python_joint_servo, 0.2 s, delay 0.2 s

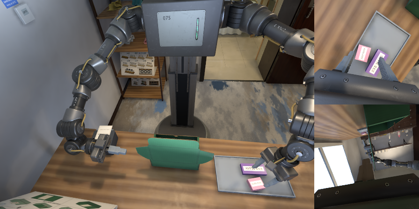R joints 68 27 -92 33 -44 79 23, 636 -206 177, -2 98 -17, -100 -2 0, 0. L joints 88 37 -124 65 -42 23 -122, 633 355 95, 11 -29 -95, -93 -36 1, 65. Torso joints 844. Base. Camera 949 57 817, -67 -18 -72, -16 98 -10
right.servo_j([1.185, 0.475, -1.606, 0.569, -0.770, 1.374, 0.402])
right.gripper.move(0.000)
left.servo_j([1.539, 0.645, -2.157, 1.131, -0.733, 0.403, -2.126])
left.gripper.move(0.065)
torso.move(0.844)
base.move(0.000, 0.000, 0.000)

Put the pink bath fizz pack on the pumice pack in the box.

right.servo_j([1.186, 0.474, -1.607, 0.568, -0.769, 1.376, 0.403])
left.servo_j([1.530, 0.597, -2.200, 1.013, -0.726, 0.506, -2.228])
